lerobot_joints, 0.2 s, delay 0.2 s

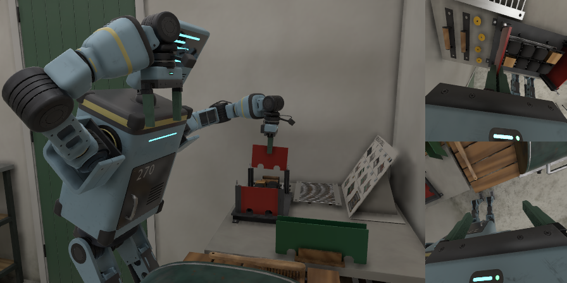R joints 157 54 -88 110 -48 115 -113, 325 -266 442, 0 0 -100, 0 -100 0, 110. L joints 147 83 -114 107 99 -103 32, 387 484 220, -6 -1 -100, 14 -99 0, 3. Torso joints 453. Base. Camera 772 -968 532, -41 90 -18, 91 41 -2
{"right_j1.pos": 157.3, "right_j2.pos": 54.2, "right_j3.pos": -87.7, "right_j4.pos": 110.3, "right_j5.pos": -47.6, "right_j6.pos": 115.3, "right_j7.pos": -113.3, "right_grip.pos": 100, "left_j1.pos": 146.6, "left_j2.pos": 82.9, "left_j3.pos": -113.7, "left_j4.pos": 106.8, "left_j5.pos": 99.2, "left_j6.pos": -103.1, "left_j7.pos": 32.0, "left_grip.pos": 3, "t1.pos": 453.1, "forward.pos": 0.0, "left.pos": 0.0, "turn_left.pos": 0.0}

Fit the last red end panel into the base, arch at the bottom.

{"right_j1.pos": 157.3, "right_j2.pos": 54.3, "right_j3.pos": -87.7, "right_j4.pos": 110.4, "right_j5.pos": -47.6, "right_j6.pos": 115.3, "right_j7.pos": -113.3, "right_grip.pos": 100, "left_j1.pos": 145.4, "left_j2.pos": 83.0, "left_j3.pos": -114.0, "left_j4.pos": 107.0, "left_j5.pos": 98.6, "left_j6.pos": -101.7, "left_j7.pos": 32.0, "left_grip.pos": 0, "t1.pos": 453.2, "forward.pos": 0.0, "left.pos": -0.1, "turn_left.pos": 0.0}
